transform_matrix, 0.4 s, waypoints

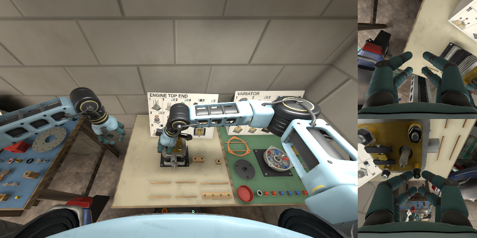R 368 71 1024, 0 33 -94, -100 1 1, 15, tips 18 -15 130, 19 16 131, -19 9 128, -19 -8 128. L 398 285 1051, -1 0 -100, 43 -90 0, 19, tips 19 18 131, 19 -17 131, -19 -17 131, -19 17 131. Base. Head 0 52. Camera 129 1 1526, 62 0 -79, 0 -100 0
right matrix: -0.012 -1.000 -0.002 0.368 -0.944 0.011 0.330 0.071 -0.330 0.005 -0.944 1.024; gripper: 0.015; thumb: 0.018 -0.015 0.130; index: 0.019 0.016 0.131; middle: -0.019 0.009 0.128; ring: -0.019 -0.008 0.128
left matrix: 0.903 0.430 -0.006 0.398 0.430 -0.903 0.000 0.285 -0.005 -0.002 -1.000 1.051; gripper: 0.019; thumb: 0.019 0.018 0.131; index: 0.019 -0.017 0.131; middle: -0.019 -0.017 0.131; ring: -0.019 0.017 0.131
base: 0.000 0.000 0.000
head: -0.001 0.901

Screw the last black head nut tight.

right matrix: 0.848 -0.435 -0.303 0.354 -0.410 -0.901 0.144 0.064 -0.336 0.002 -0.942 1.025; index: 0.019 0.016 0.130; middle: -0.019 0.015 0.130; ring: -0.019 -0.015 0.130
left matrix: 0.903 0.430 -0.006 0.398 0.430 -0.903 -0.001 0.286 -0.006 -0.001 -1.000 1.051; gripper: 0.020; thumb: 0.018 0.019 0.131; index: 0.019 -0.018 0.131; middle: -0.019 -0.018 0.131
